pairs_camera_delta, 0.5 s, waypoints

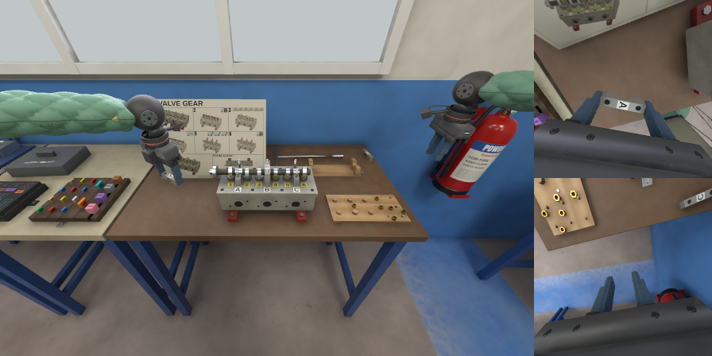R 562 -81 694, 0 77 64, 1 -64 77, 31. L -309 -5 661, 0 77 63, 85 33 -41, 71. Base. Head 0 39. Camera 531, 0 -77 -64

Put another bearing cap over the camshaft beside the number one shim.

L: position x=+63 y=-34 z=-26 rotation rx=-0.1 ry=-26.5 rz=-21.4 grip=-10 | base forward=+0 left=+0 turn_left=+0.0
